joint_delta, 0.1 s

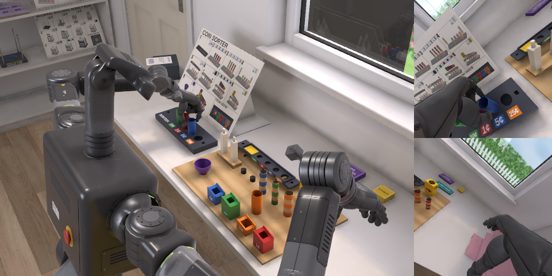R joints 94 85 -50 117 -93 90 -149, 418 -395 274, 0 0 -100, 100 0 0, 96, tips 15 -12 123, 21 106 124, 4 106 125, -13 107 122, -28 104 102. L joints 86 81 -81 103 71 -52 27, 518 436 75, 1 0 -100, -100 0 -1, 21, tips 15 -23 124, 15 -73 125, 7 -44 66, -10 -42 58, -21 -41 52. Torso joints 187. Base. Camera -201 -881 985, 43 72 -55, 85 -53 -3

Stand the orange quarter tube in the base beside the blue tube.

L575498477511523451499512t500509500i500493500m500500506r500501505l500501505 B500500500
